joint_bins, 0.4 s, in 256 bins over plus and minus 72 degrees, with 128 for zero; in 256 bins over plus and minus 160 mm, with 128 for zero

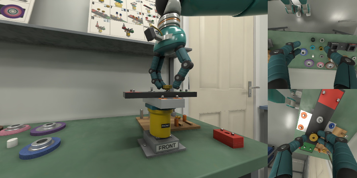R joints 130 82 -82 123 116 -91 51, 395 -199 174, 0 0 -100, 95 32 0, 27, tips 0 -23 145, 12 22 146, -12 22 146. L joints 144 90 -82 131 129 -96 -19, 320 210 233, 0 -1 -100, 4 100 -1, 64, tips 0 41 145, 12 -40 147, -12 -40 147. Torso joints 407. Base. Head -18 0. Camera 185 -28 158, 95 -31 0, -31 -95 0

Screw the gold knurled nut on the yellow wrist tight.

121 127 136 127 126 125 45 56 128 128 128 128 128 128 128 128 128 128 128 128 128 128 128 128 129 128 128 128 128 128 128 128 128 128 128 128 128 128 128 128
